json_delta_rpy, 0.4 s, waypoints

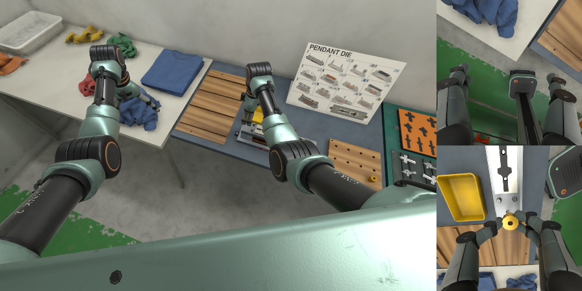R 614 -209 148, -1 -1 -100, -87 49 0, 17, tips 0 -18 145, 12 16 147, -12 17 146. L 658 239 218, 0 0 -100, 0 -100 0, 126, tips 0 75 145, 12 -74 147, -12 -74 147. Base. Camera 123 -8 807, 49 -7 -87, -14 -99 0

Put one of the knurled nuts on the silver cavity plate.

{"right": {"position": {"x": 3.3, "y": 0.8, "z": -11.9}, "rotation": {"roll": 0.1, "pitch": -0.5, "yaw": -0.1}, "grip": 0.03, "thumb": {"thumb_x": 0.0, "thumb_y": 12.2, "thumb_z": -4.8}, "index": {"index_x": 0.0, "index_y": -10.2, "index_z": -3.5}, "middle": {"middle_x": 0.0, "middle_y": -8.2, "middle_z": -2.6}}, "left": {"position": {"x": -0.5, "y": -0.5, "z": 0.5}, "rotation": {"roll": 0.1, "pitch": -0.1, "yaw": 0.0}}, "base": {"forward": 0.3, "left": -0.2, "turn_left": 0.0}}
